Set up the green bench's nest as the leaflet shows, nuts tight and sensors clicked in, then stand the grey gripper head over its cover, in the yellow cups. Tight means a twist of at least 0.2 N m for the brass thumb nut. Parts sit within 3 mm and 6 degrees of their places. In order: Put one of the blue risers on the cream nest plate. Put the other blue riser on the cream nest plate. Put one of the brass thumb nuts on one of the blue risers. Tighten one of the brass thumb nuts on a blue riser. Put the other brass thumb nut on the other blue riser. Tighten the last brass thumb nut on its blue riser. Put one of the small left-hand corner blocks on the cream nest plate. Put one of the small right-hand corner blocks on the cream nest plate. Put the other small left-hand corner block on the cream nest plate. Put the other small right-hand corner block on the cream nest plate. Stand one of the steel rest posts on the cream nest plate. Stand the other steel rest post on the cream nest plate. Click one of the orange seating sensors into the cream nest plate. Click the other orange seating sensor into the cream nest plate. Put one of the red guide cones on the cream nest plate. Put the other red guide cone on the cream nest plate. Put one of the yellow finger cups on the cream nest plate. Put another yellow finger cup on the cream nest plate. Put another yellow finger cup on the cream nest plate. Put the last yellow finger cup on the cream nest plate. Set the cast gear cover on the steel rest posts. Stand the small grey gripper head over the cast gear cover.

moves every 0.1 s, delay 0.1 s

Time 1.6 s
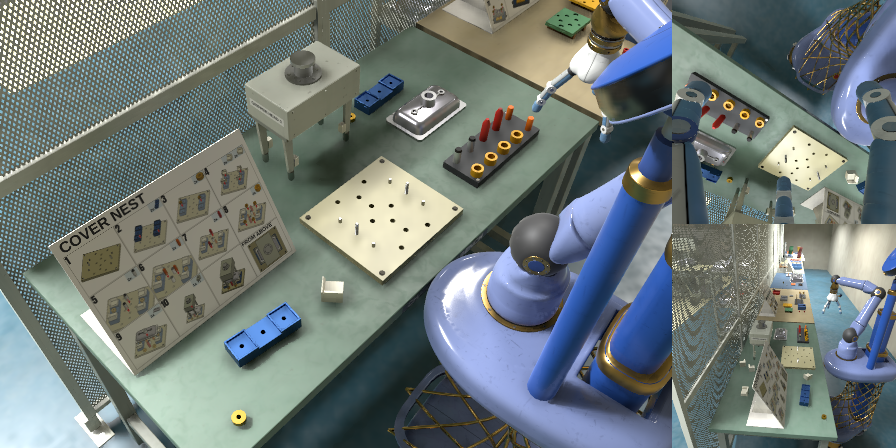C550 R615710503500600501439500421142t500418647i571541647m429541647e632659423

hold
R499499501
R494497503501502499500
R486494506502504498500
R476491510503506497500e488492508
R466488514505508496500e484490512
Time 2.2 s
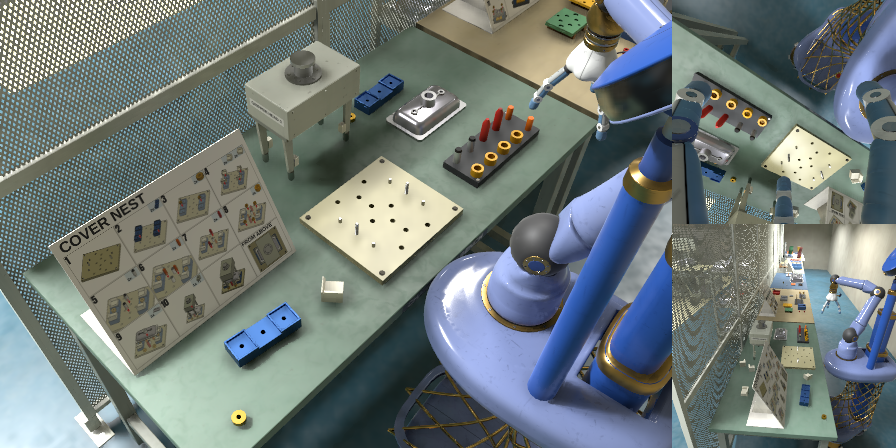C550 R612709504502600502437502423142t500418647i571541647m429541647e630658424

R455486516507510495500e477487513
R442485516508512496500e470485515
R429487514509514497500e464485516
R417491510511514498500e458486516
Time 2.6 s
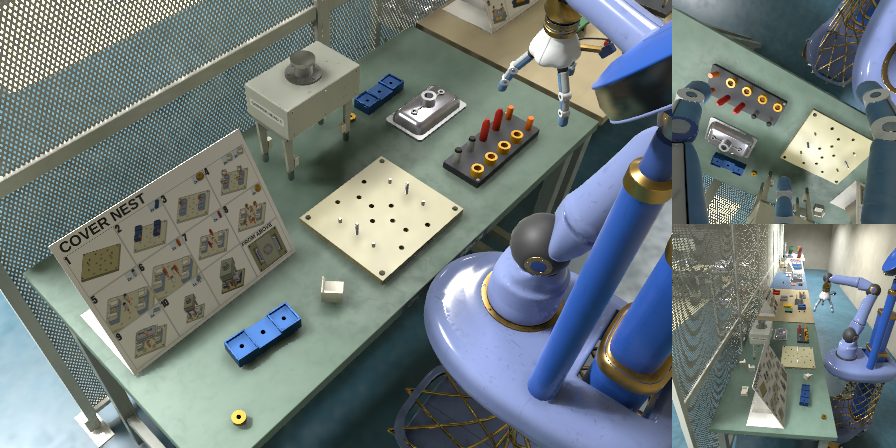C550 R594703510509599510427513433142t500418647i571541647m429541647e620652429

R406495503512515499500e453487514
R397502493512515501500e448489513
R390512482511515504500e444493511
R386522469509515506500
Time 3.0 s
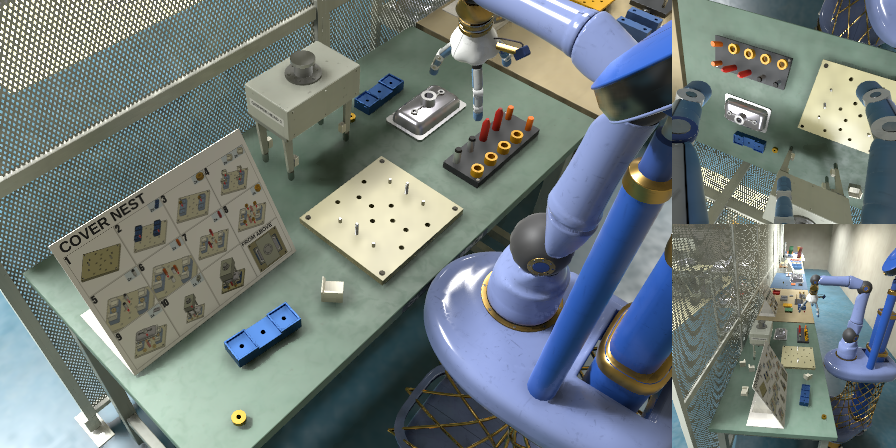C550 R556701512515596523415525454142t500418647i571541647m429541647e600647436

R387531455508516508500
R394540443505517510500
R404547434502518513500
R417551429500521514500
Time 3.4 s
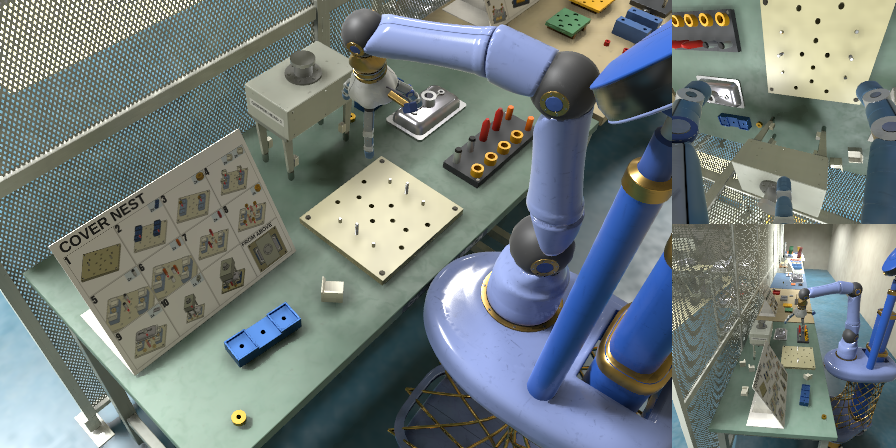C550 R509714495513594530405521478142t500418647i571541647m429541647e573647438

R430551428497524514500e455514492
R441551428495526513500e459516493
R452548433493528512500e464517493
R461545436491529511500e468517492
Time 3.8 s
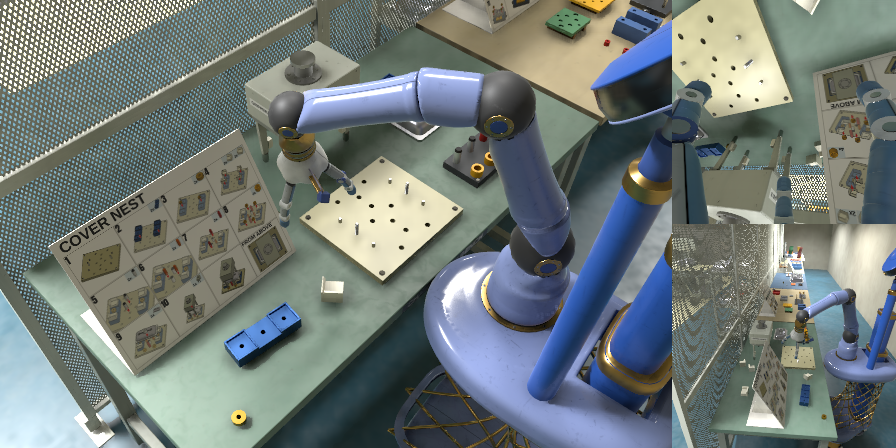C550 R481732468507596527400505506142t500418647i571541647m429541647e552654434

R468540440491529510500e473516492
R474535447491527508500e477515493
R480532453491525506500e480514494
R484528459492523504500e483513495
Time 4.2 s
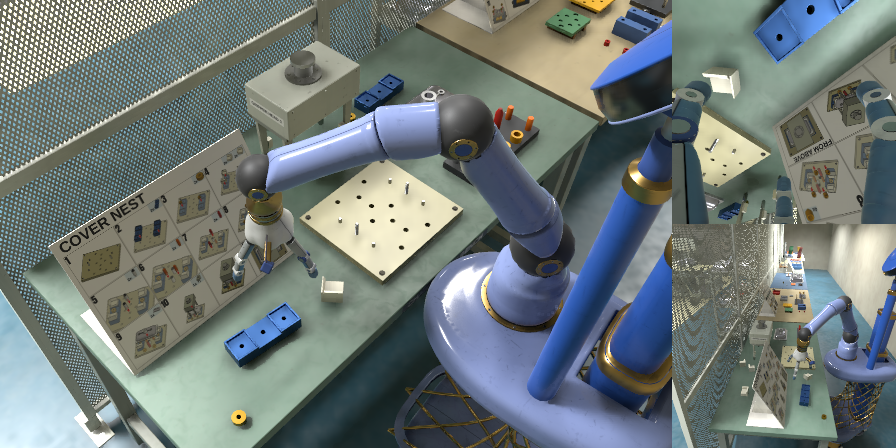C550 R464753439502599513414495550142t500418647i571541647m429541647e539661430

R489523465493520503500e486511496
R492518472494516502500e490508497
R494513479495512502500e493506498
R496508487497507501500
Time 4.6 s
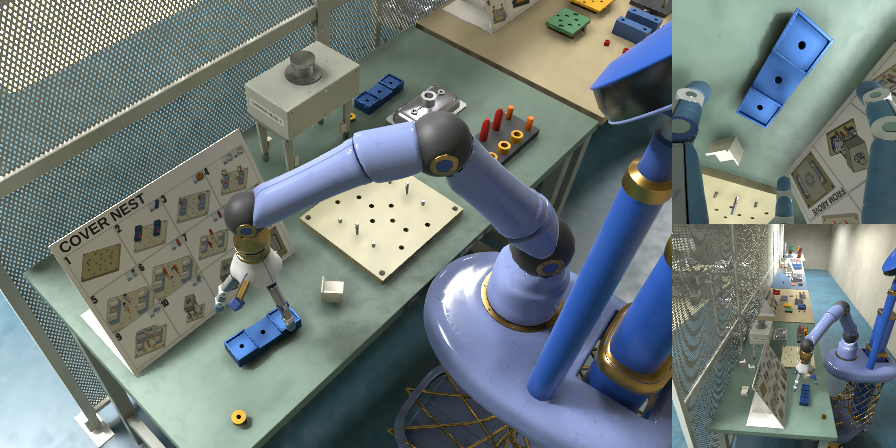C550 R459762425501600504431498572142t500418647i571541647m429541647e533666428

hold
R500500499
hold
R500500500
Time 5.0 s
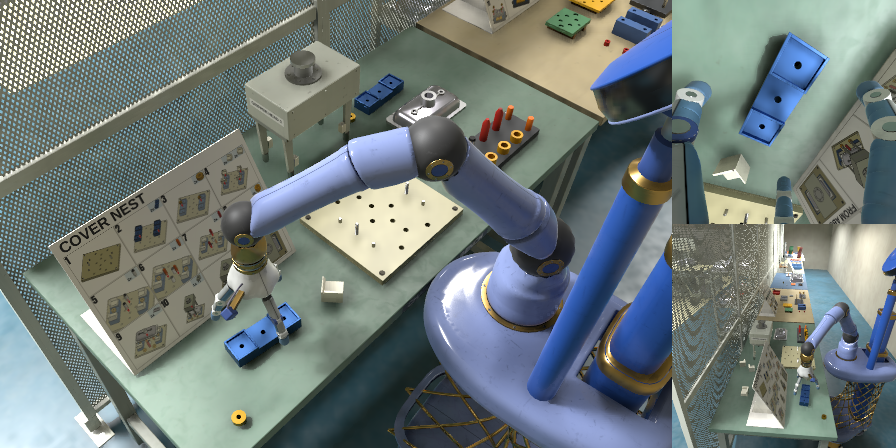C550 R458765420500600500437500578142t500418647i571541647m429541647e531667428

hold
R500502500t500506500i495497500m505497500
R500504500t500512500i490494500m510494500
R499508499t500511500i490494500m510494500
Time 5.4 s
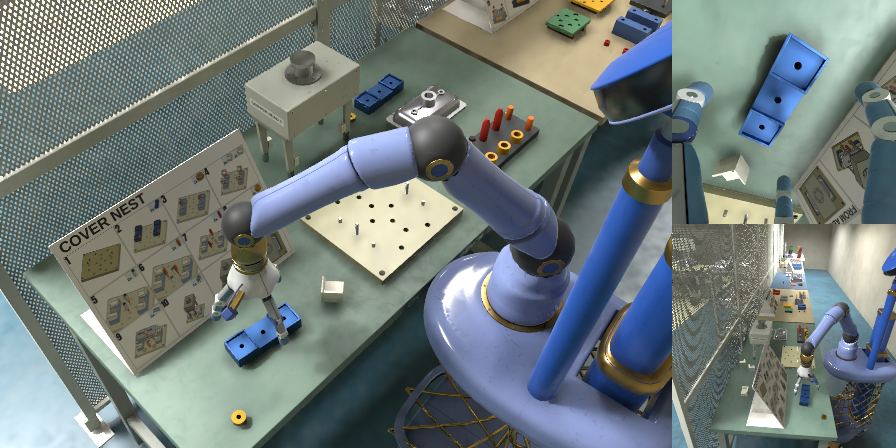C550 R458766420500600500437500578140t500422647i568539647m432539647e531667428

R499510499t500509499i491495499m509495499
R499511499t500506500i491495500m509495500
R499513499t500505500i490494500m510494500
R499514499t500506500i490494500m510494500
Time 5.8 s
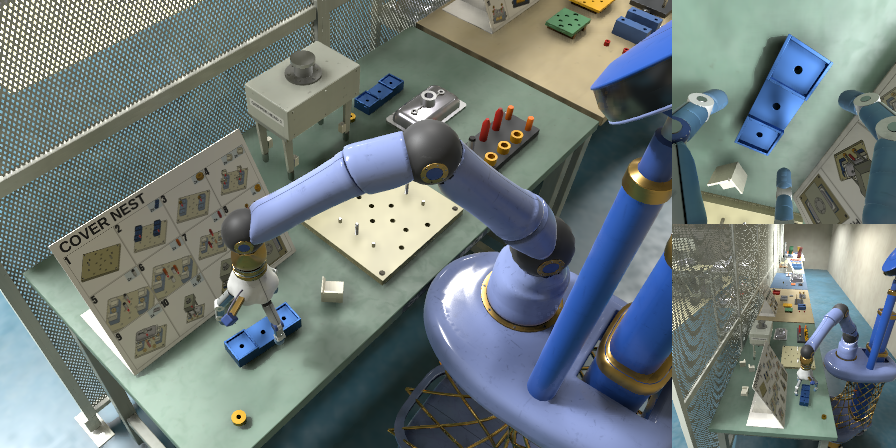C550 R457770420500600500437500578113t500434647i555532647m445532647e530669427

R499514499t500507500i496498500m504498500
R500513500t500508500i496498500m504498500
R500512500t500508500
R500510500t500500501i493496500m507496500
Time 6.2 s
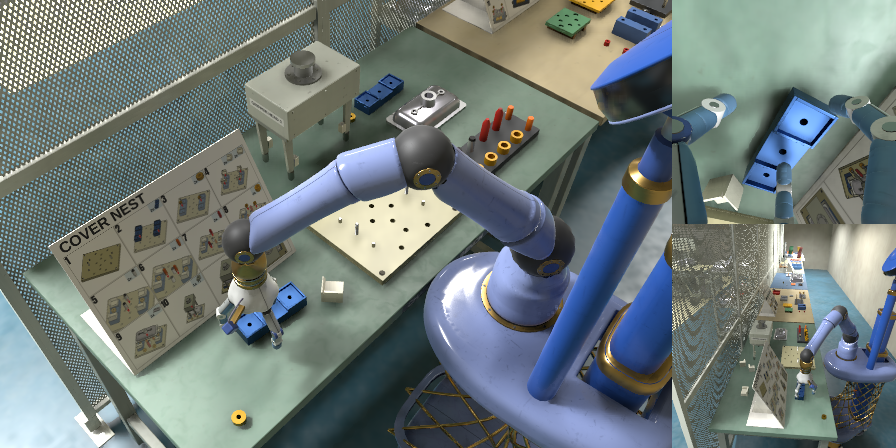C550 R457776420500600500437500578096t500443647i548528647m452528647e527671427

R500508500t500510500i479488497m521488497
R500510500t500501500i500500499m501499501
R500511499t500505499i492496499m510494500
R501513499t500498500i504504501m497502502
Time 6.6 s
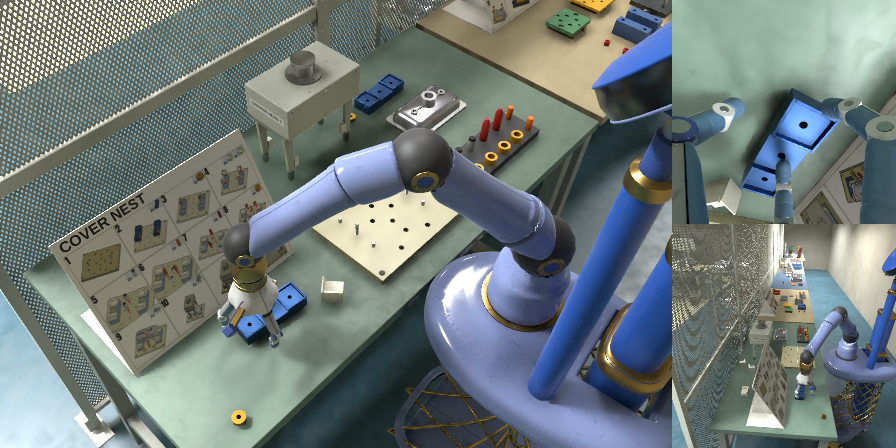C550 R457778420500600502437499578085t500448647i543524646m456525645e526672426

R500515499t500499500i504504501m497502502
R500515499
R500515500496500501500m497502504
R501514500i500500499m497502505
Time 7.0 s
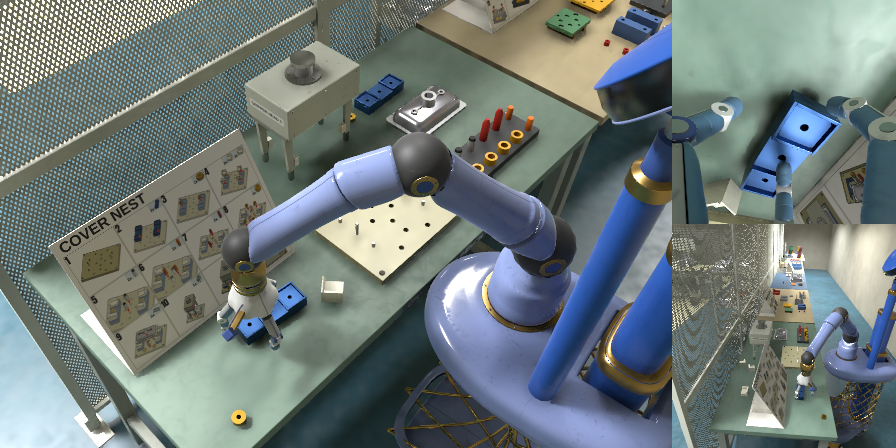C550 R457778419501600504437497578089t500447647i547527647m455526643e526673425

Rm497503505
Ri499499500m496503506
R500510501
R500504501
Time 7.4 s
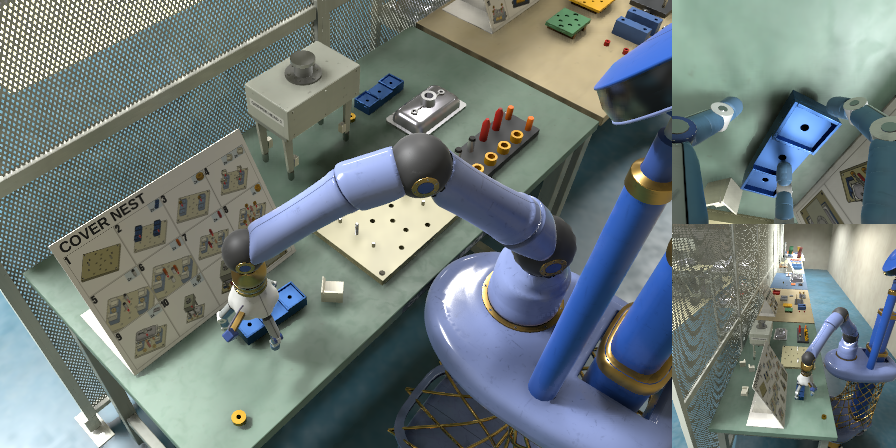C550 R457778419500600505437496578089t500447647i546527647m455526645e526673424

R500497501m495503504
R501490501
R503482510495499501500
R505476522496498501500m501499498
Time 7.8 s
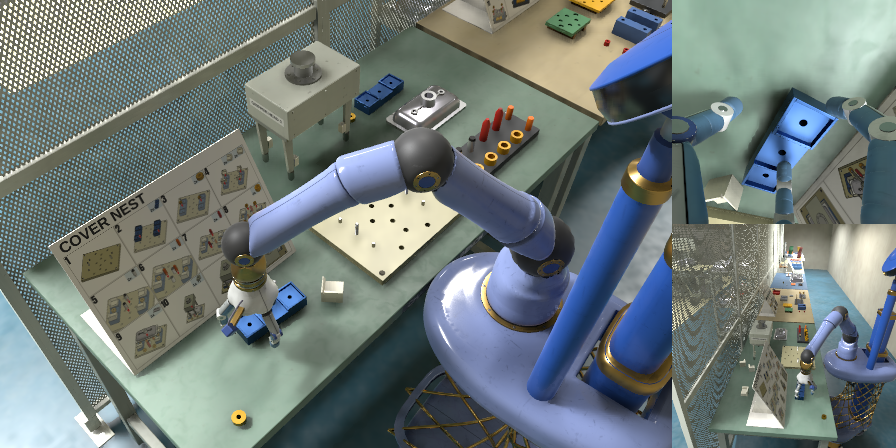C550 R457775420500600501437499578092t500447647i546527647m451529650e527672426

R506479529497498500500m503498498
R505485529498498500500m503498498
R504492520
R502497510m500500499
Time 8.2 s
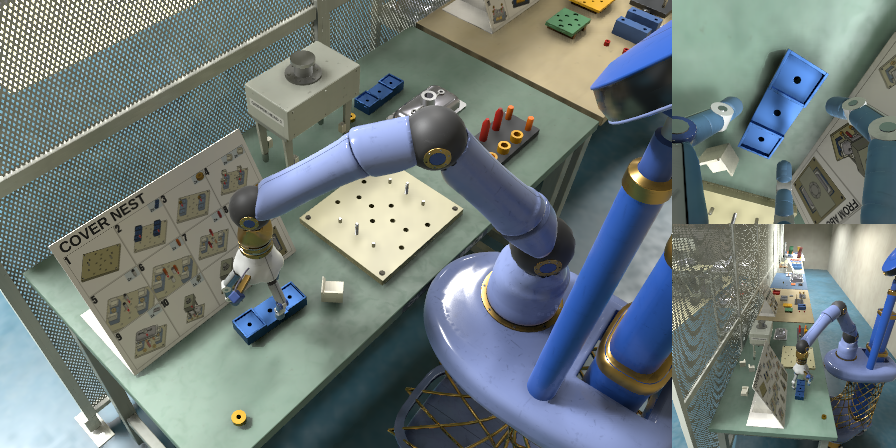C550 R459767431499600498435501576090t500447647i546527647m454527648e532667433

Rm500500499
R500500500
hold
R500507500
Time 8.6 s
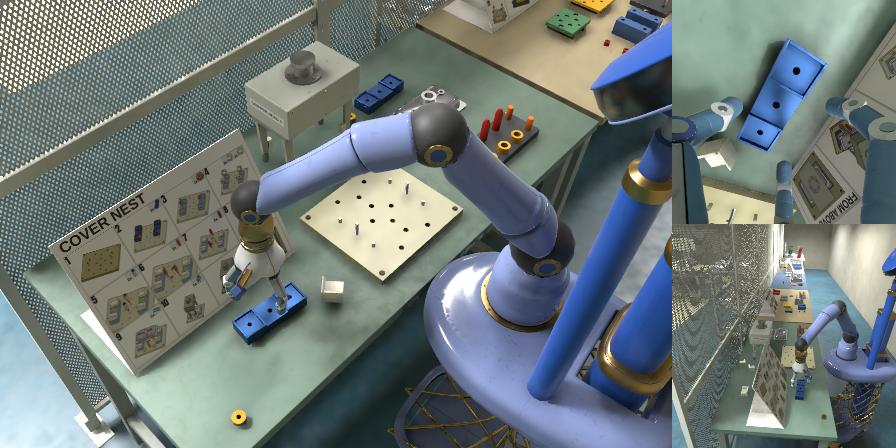C550 R459767432500600498435501576089t500447647i546527647m454526647e532666434

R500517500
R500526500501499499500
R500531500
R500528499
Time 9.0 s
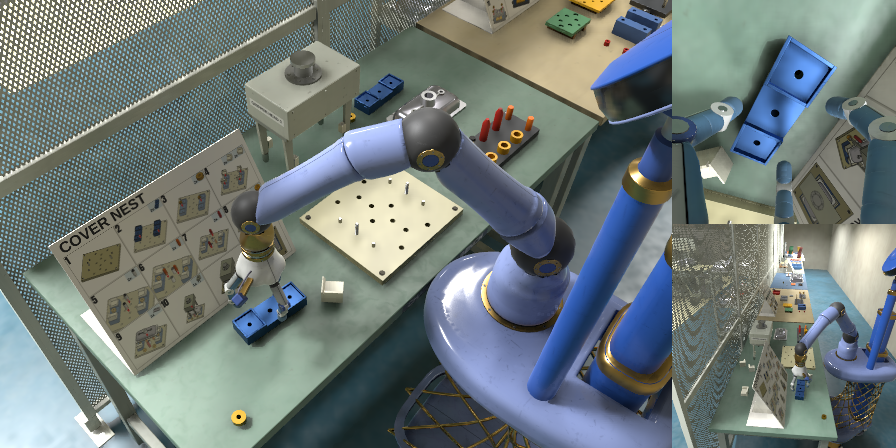C550 R459775432501600499434501575089t500447647i546527647m454527647e530669434

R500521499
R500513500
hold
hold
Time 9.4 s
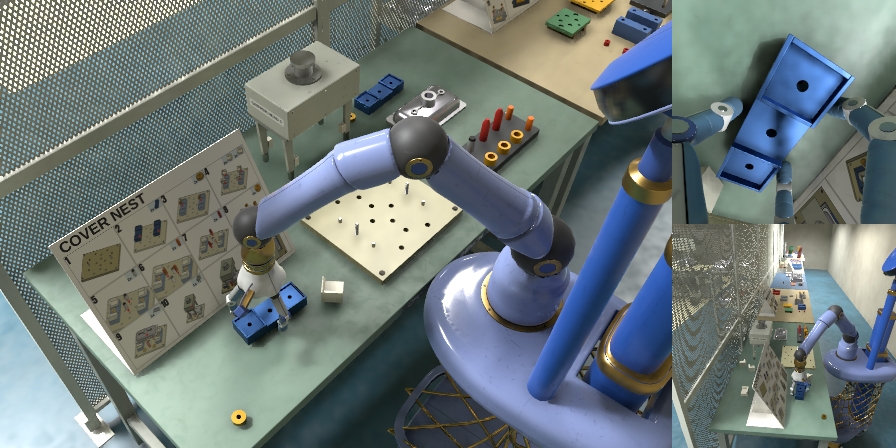C550 R459782432500600499434501575089t500447647i545526647m454526646e526672433

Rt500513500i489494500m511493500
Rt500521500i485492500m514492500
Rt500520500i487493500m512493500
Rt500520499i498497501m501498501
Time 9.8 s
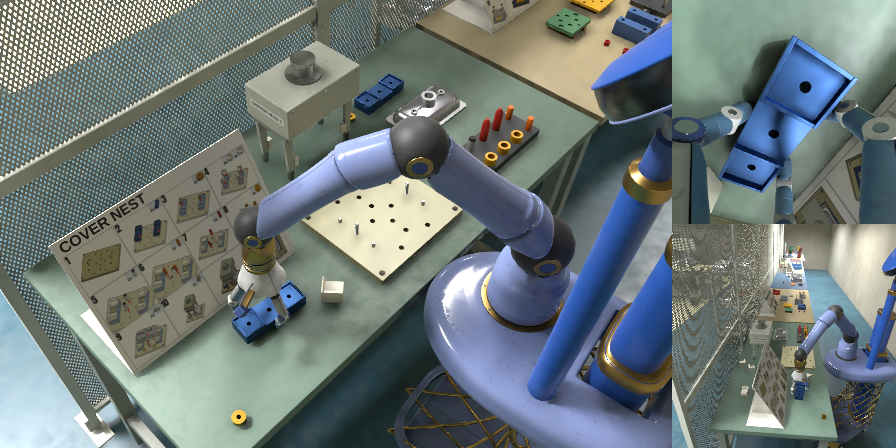C550 R459782432500600499434501575070t500459648i537523647m462522647e526672433

Rt500522497i504497501m496498501
Rt500521496i507496501m493497501
Rt500519496i508495500m492495500
hold
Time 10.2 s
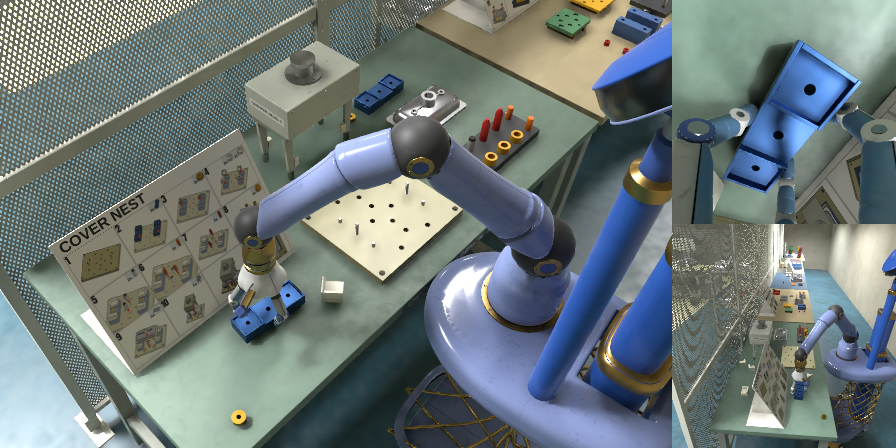C550 R459782432500600499434501575070t500463649i538526648m462526647e526672433

hold
hold
R500492501
R501482502500501500500
R506471507500503501500
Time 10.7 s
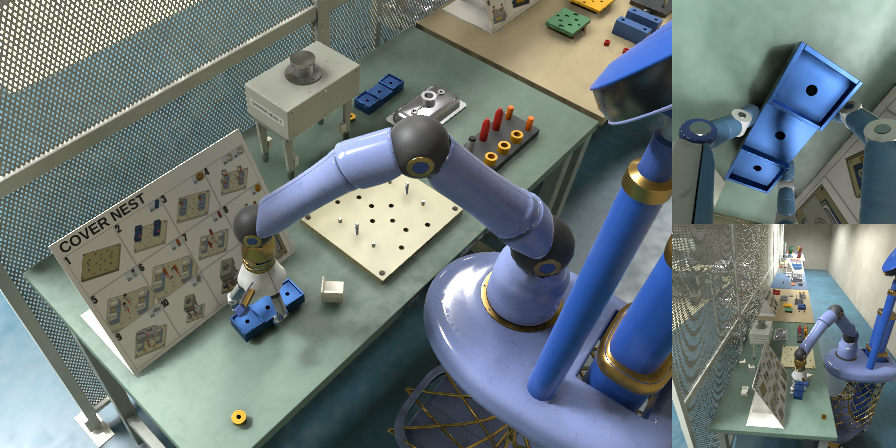C550 R459781432501600499434501575074t500465649i541528648m458528647e527672433

R515465515500507500500
R527471528500512500500
R537481538500516500500
R544488544500520499500
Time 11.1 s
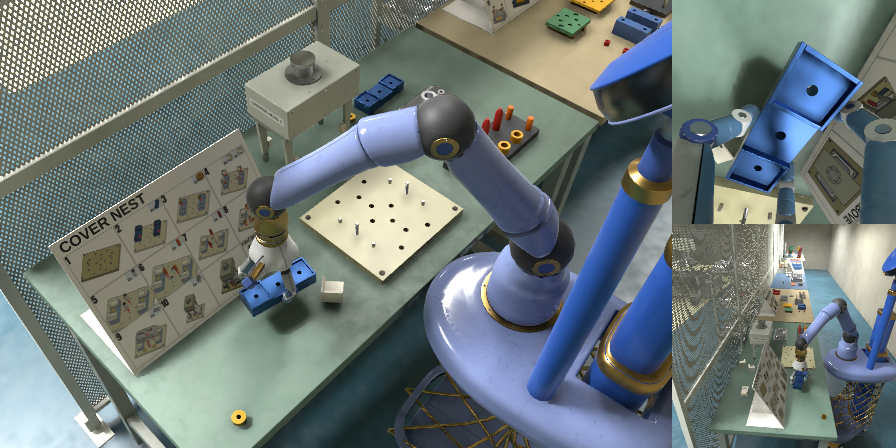C550 R465770438499600499442501581074t500465649i542528648m458528648e535664435

R546490546500524499500
R547491547501527499500
R547491547501529499500
R546491547500530499500
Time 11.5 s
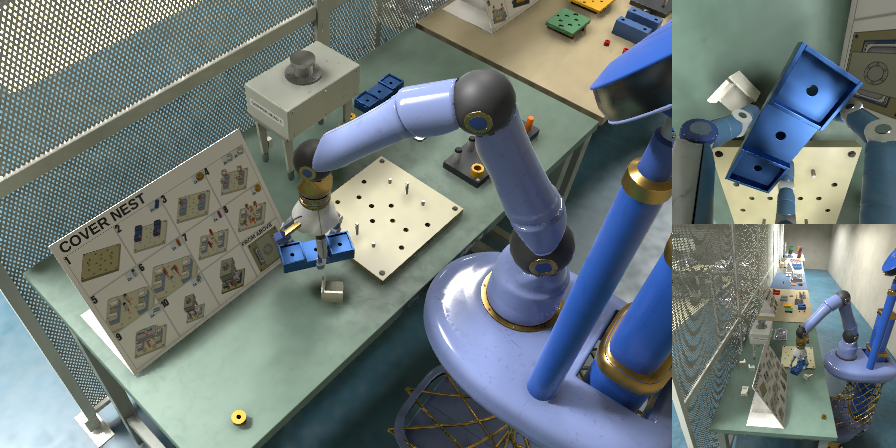C550 R486765460499600499476501597074t500465649i542528648m458528648e549656440

R546491547500531499500
R546491547500531499500
R546491547500531499500
R546491548500530499500
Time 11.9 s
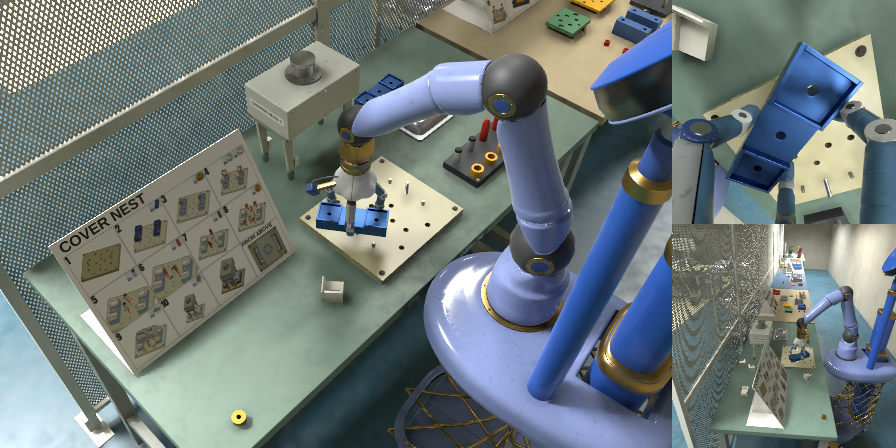C550 R503763477498600499515501599074t500465649i542528648m458528648e560651443

R546491547501528499500
R545491546501525499500
R542493543500521499500
R536497538500516499500
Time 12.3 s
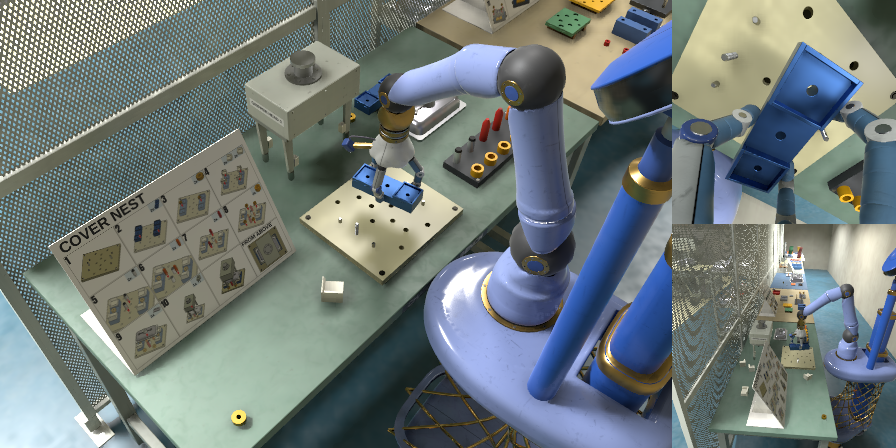C550 R525759499498600499556501583074t500465649i542528648m458528648e567650446

R529503531501511499500
R520511521501507499500
R512516513501505499500
R506512506
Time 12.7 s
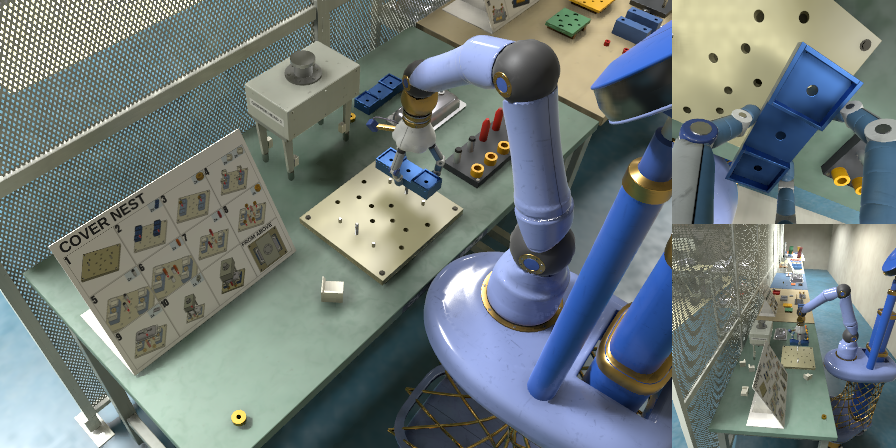C550 R536762511499600500568501573074t500465649i542528648m458528648e566651451

R502504502500501500500
hold
hold
hold
R500498499
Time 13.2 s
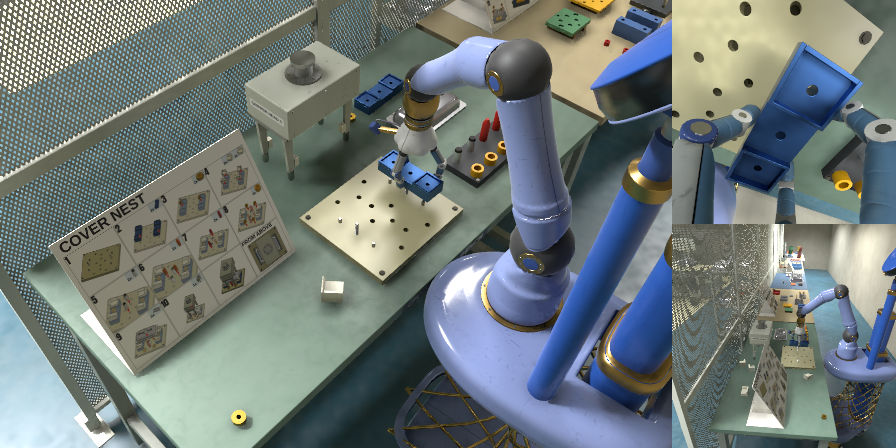C550 R537765512499600500570501572074t500465649i542528648m458528648e564652453

hold
R499497499
hold
hold
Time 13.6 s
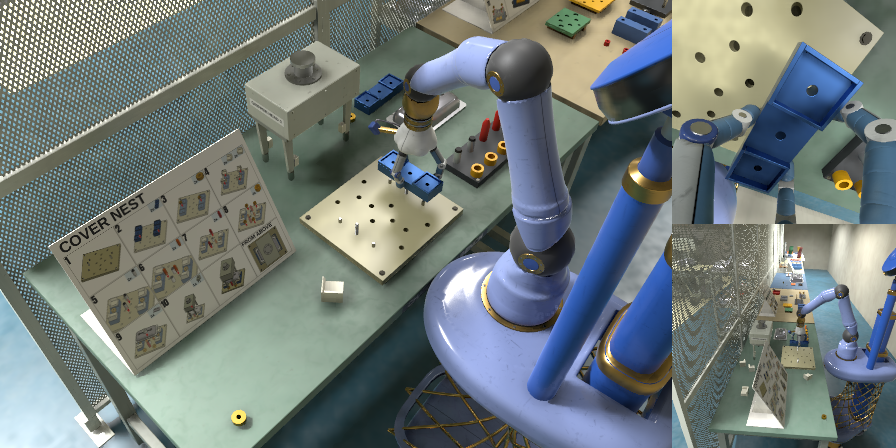C550 R537764512499600500570501572074t500465649i542528648m458528648e564652453

hold
R500504502501499500500
R499509504501499501500
R498510503501499501500
R499508501
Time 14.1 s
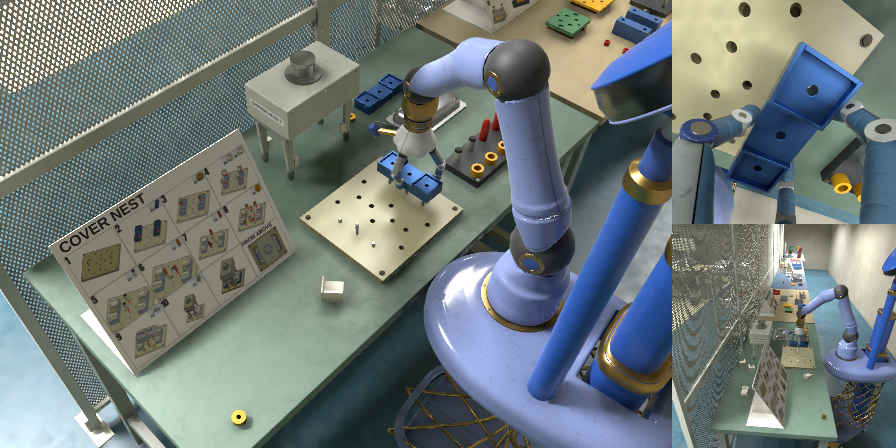C550 R536767512499600501569500572074t500465649i542528648m458528648e563652454

R500508499
R500509500
R500512500
R501513500
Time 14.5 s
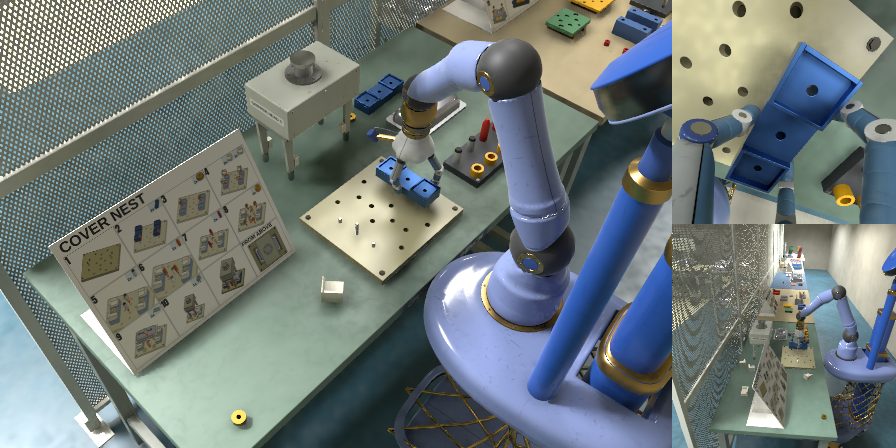C550 R536771513499600501569500573074t500465649i542528648m458528648e561654456

R501512500
R501510499
R500505500
R500501500
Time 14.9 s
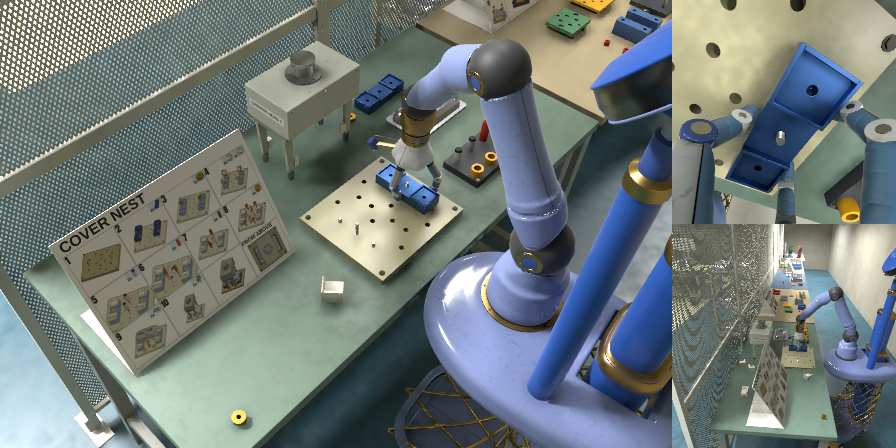C550 R536777513499600501568500573074t500465649i542528648m458528648e558656459

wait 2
R500501500t500508498i501497500m499497500
Rt500499500i499500500m500500501
Ri501500500m499500500
Rt500498500i502500500m498500500
Rt500498500i504501500m497501500
Rt500497500i504501500m496501500
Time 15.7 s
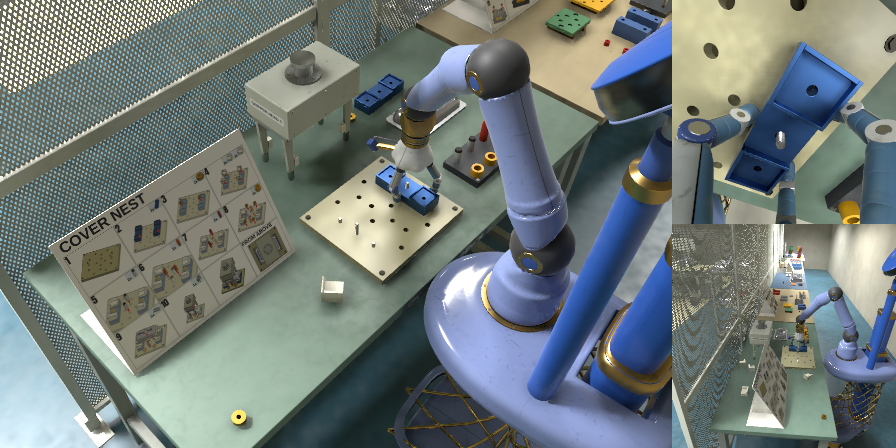C550 R536777513499600501568500573076t500463649i542529648m458529648e558656459

Rt500490498i511503499m490503499
Rt500483497i510503499m486503499
Ri507501499m486503498
Rt500494499i502499499m492501499
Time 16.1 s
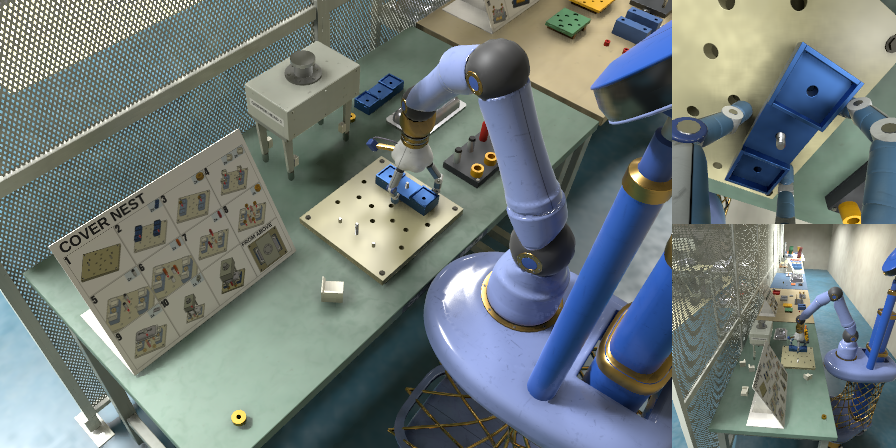C550 R536777513499600501568500573095t500453648i551532647m449531647e557656459

Rt500501500i499498500m501499500
Ri497498500m505498501
Ri497498500m507497500
Ri496497500m506497500
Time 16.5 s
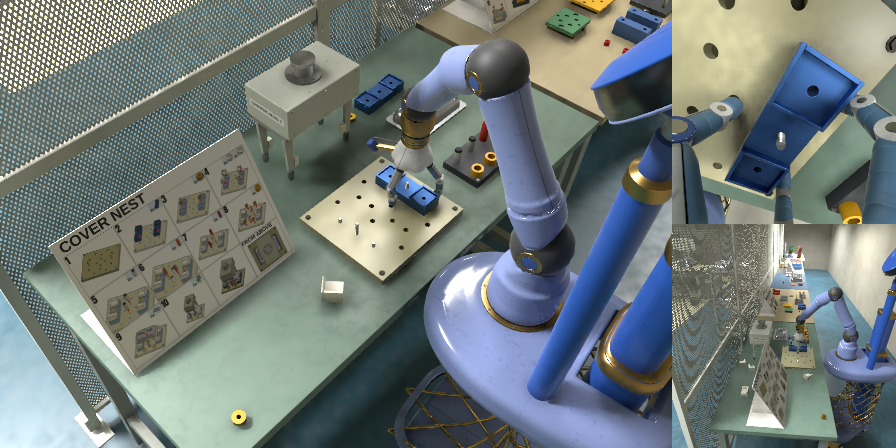C550 R536778513499600501568500573101t500448647i552531647m444532646e557656459

Ri497498500m505497500
Ri497498500
Rm503498500
Ri498498500m503498500
Ri498498500m503498500
hold
Ri498498500m503498500
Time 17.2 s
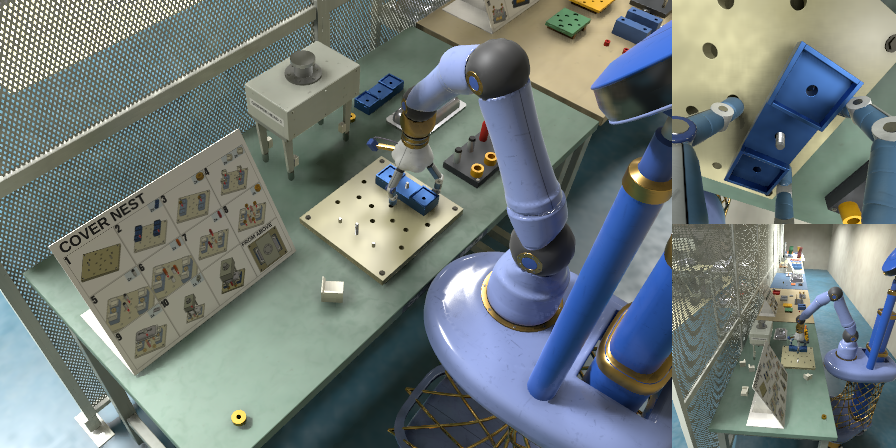C550 R536778513499600501568500573093t500449647i549529647m452529646e558656459

Ri498497500
hold
Rm502497501
hold
hold
hold
Rm501497500
Ri498497500
hold
hold
hold
Rm501497499
hold
hold
hold
hold
Rm500497500
hold
hold
hold
Rm500497501
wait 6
Ri499497501m501497500
hold
R500496499
R500491499
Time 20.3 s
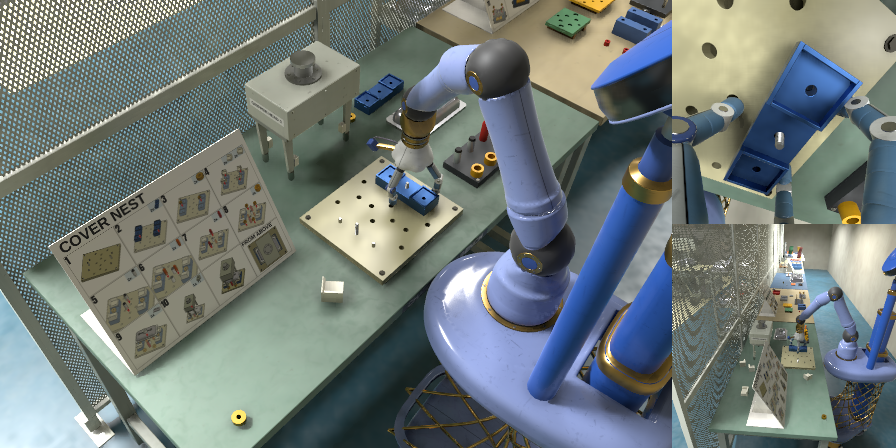C550 R536777513499600501568500573092t500449647i548528647m452528647e557656459

R499485499i499497500m501498499
R499480499
R496472501500495500500i499497499
R490461506500485500500m500498500
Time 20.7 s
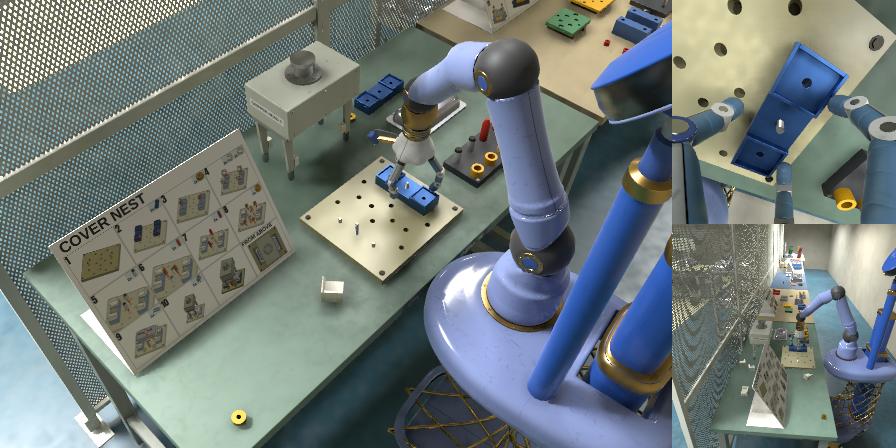C550 R536771513498600501568500573091t500449647i548527647m453527646e560654456

R485452512500473499500i500501499
R480448516499462499500i499502500m501500501
R477449517499458499500i498501500m503500500
R476451518499459499500i497499500
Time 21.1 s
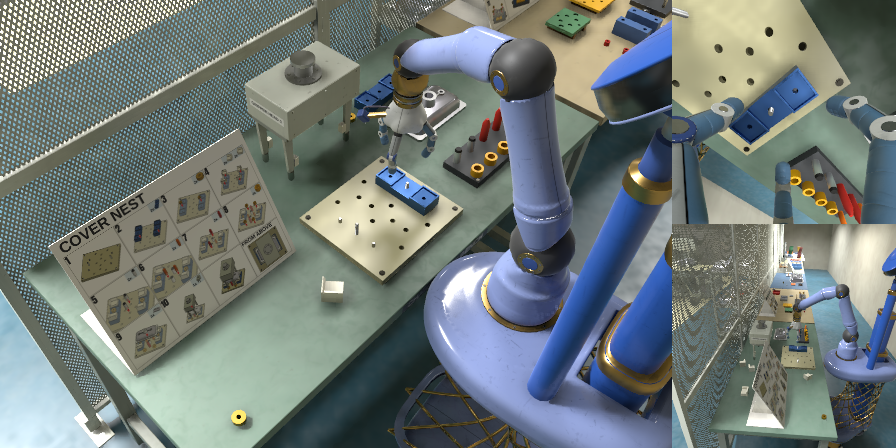C550 R529751518499600500532500595090t500449647i546526646m453526647e565652453

R480458515500468500500i498499500
R484467512500479500500
R491480507499490500500
R496492504499496500500
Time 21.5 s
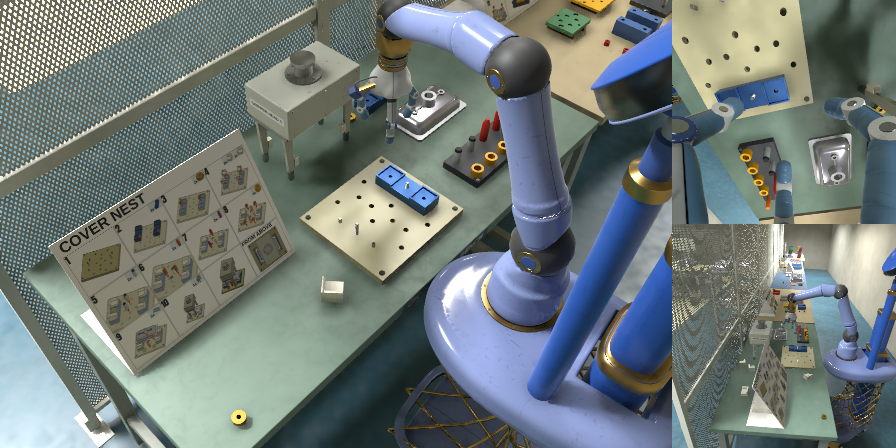C550 R521735523500600500492500600087t500449647i544526646m455526646e564652455

R499498501500499500500
hold
hold
R500502500
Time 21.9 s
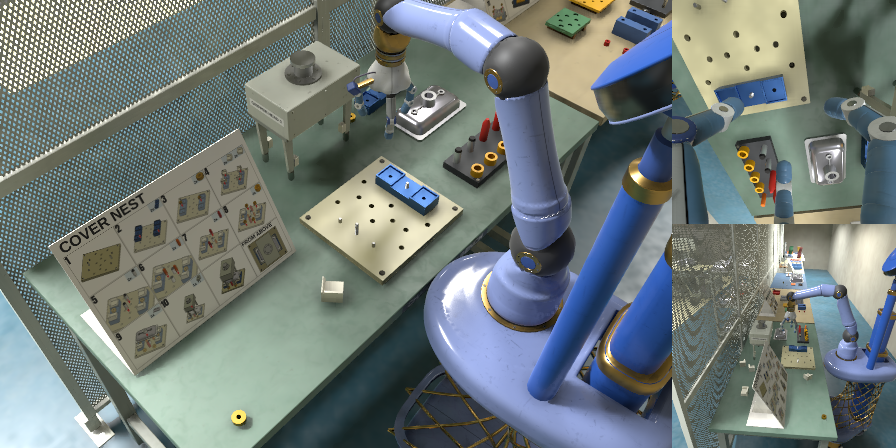C550 R521733523500600500490500600087t500449647i544526646m455526646e563653456

R500508500e499508500
R500516500e499517500
R500523500e499523500
R500527500e499523501
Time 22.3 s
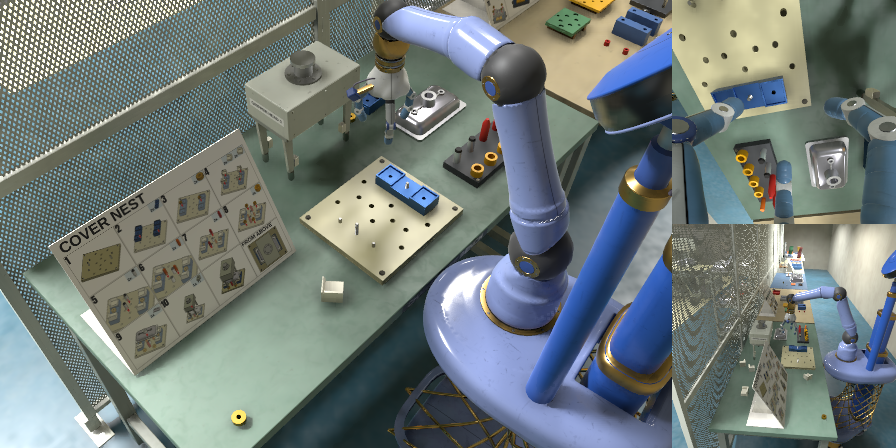C550 R521738523500600500491500600087t500449647i544526646m455526646e563656456

R500526500e499522501
R500523500e500522500
R500521500e500522500
R500521500e500522500
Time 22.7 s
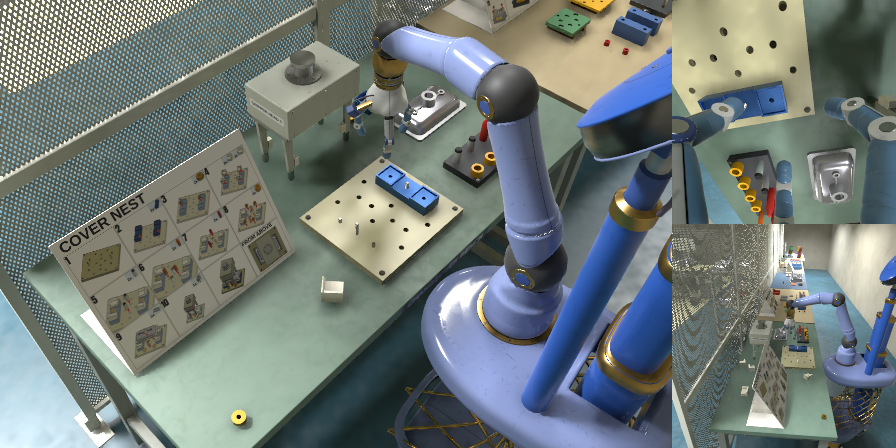C550 R521749523500600500491500600087t500449647i544526646m455526646e563665456

R500519500e500521500
R500515500e501521499
hold
hold
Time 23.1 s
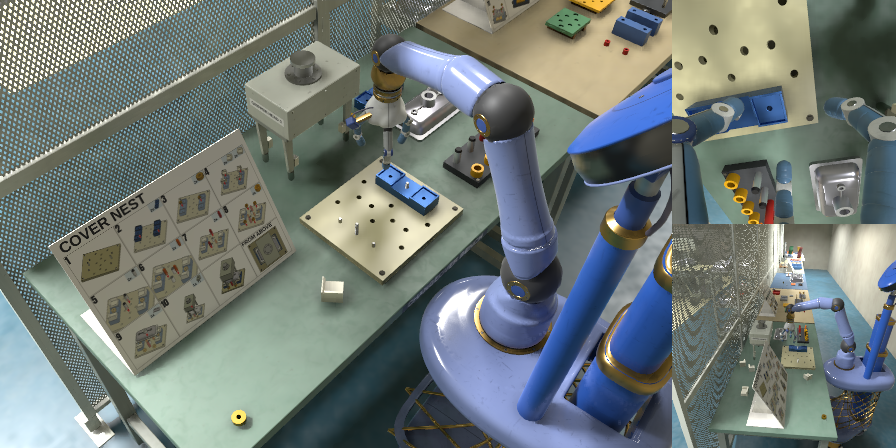C550 R521756523500600500491500600087t500449647i544526646m455526646e563674456

hold
hold
hold
B500499500
B503493498
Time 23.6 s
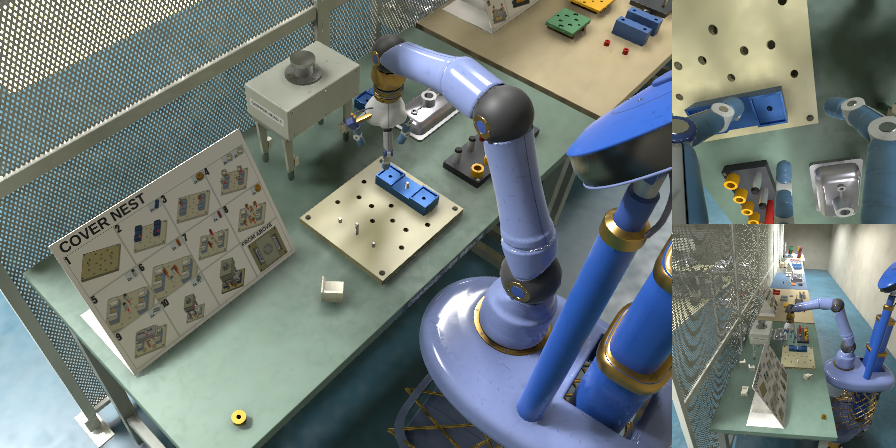C550 R521756523500600500491500600087t500449647i544526646m455526646e563675456

B508481494
B513468490
B517456486
B520448484
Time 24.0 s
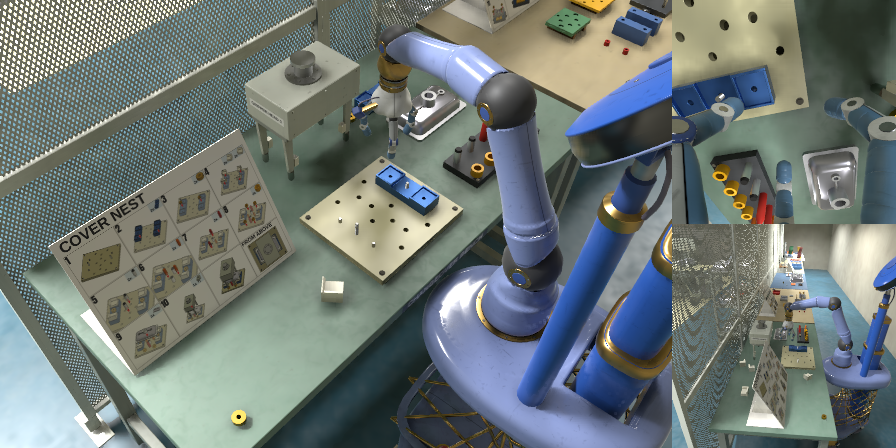C550 R526756535500600500493500600087t500449647i544526646m455526646e566675464

B522443482
B523443482
B522445483
B519452485
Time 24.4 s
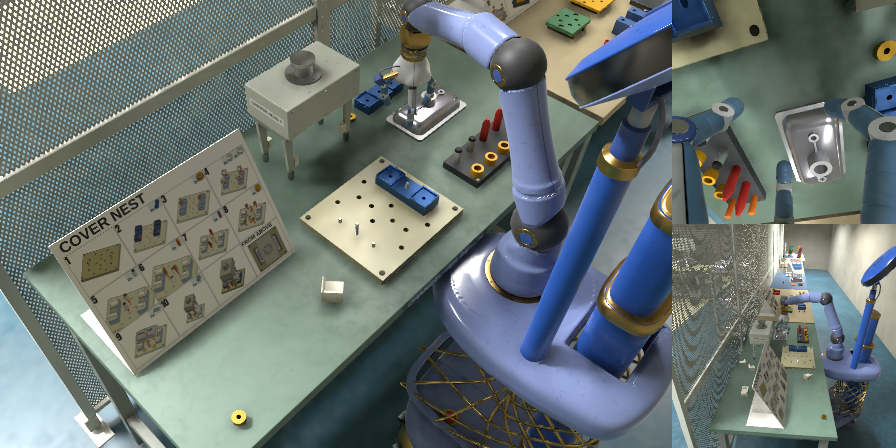C550 R539756562500600500498500600087t500449647i544526646m455526646e575675489

B515461488
B511474492
B505487496
hold
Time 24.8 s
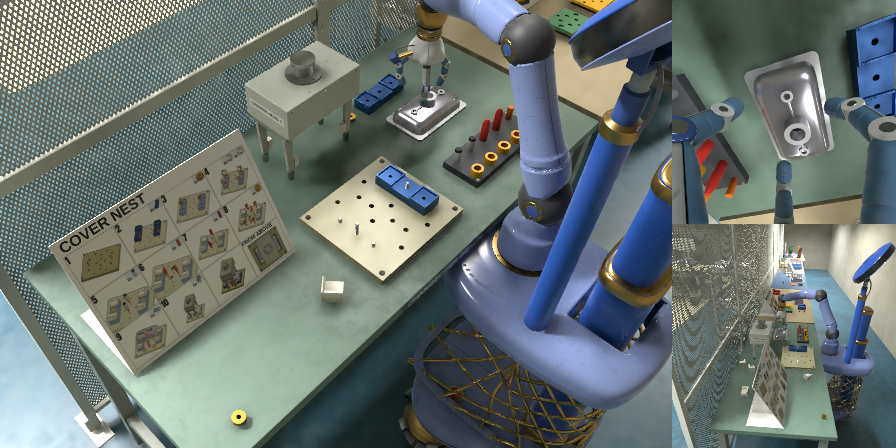C550 R548756579499600500501501600087t500449647i544526646m455526646e582675506

R500499498
hold
hold
hold
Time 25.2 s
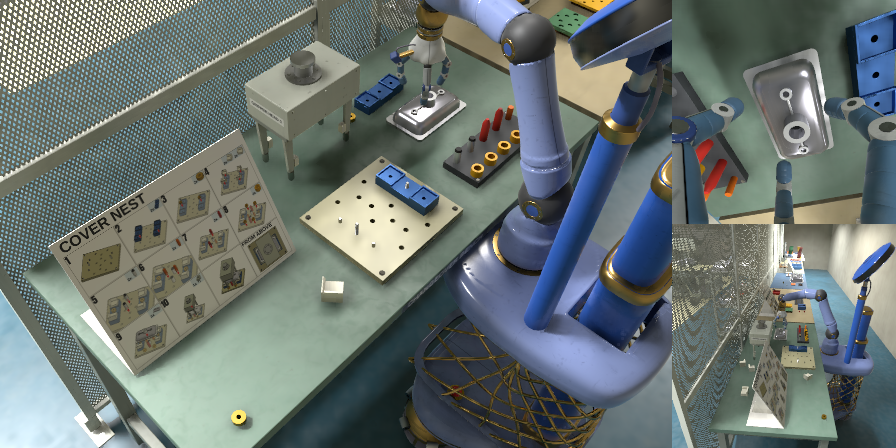C550 R548756579500600500501500600087t500449647i544526646m455526646e583675507

R491503510500494500500t500498500i502501500m499500500
R480506521500487500500
R470510532500474500500
R464512538500462500500
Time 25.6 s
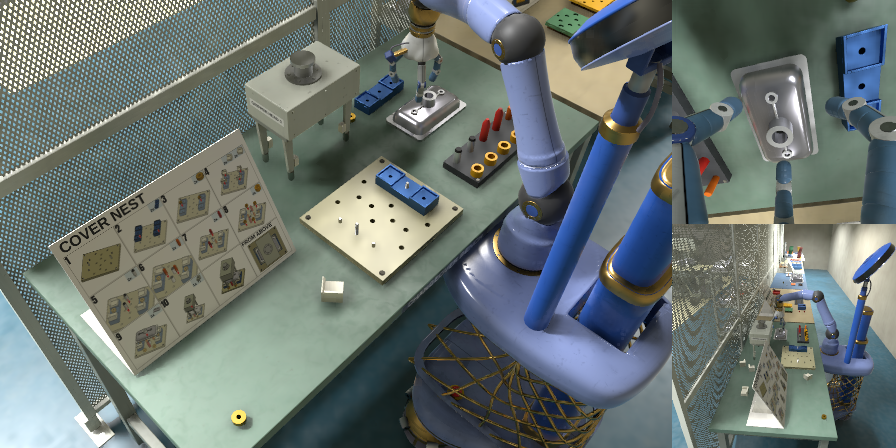C550 R542758584500600499488501599089t500447647i546526646m454526646e579678511

R461514542500456501500
R461514542501458501500
R467511536501468501500
R475508527501480501500
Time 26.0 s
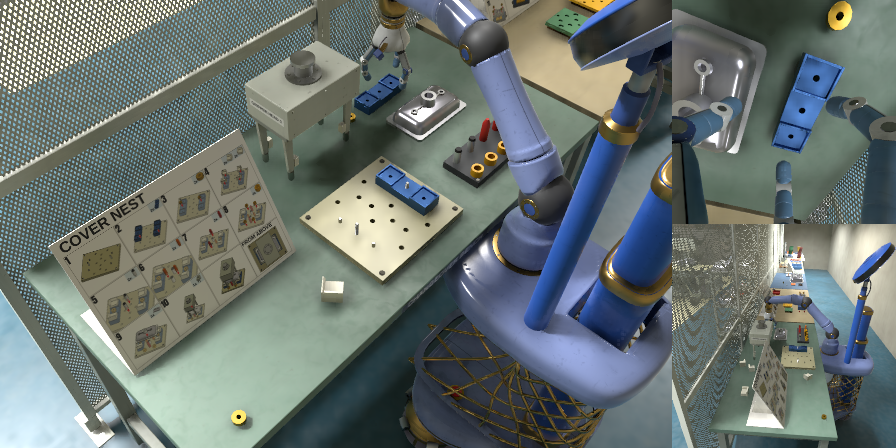C550 R527763601501600499434501576090t500447647i546527646m454526646e569693529

R486505515501490501500
R495502506
hold
hold
